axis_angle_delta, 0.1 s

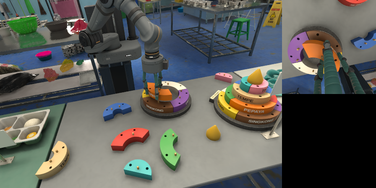R 471 191 106, 0 0 -100, 53 -85 0, 65. Base. Camera 1134 49 582, -81 9 -57, 18 98 -10

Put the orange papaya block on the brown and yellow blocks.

position: 0.1 -0.2 -0.6; rotation: -0.55 -0.83 -0.11 0.2; gripper: 5.6
base: 0.0 0.0 0.0
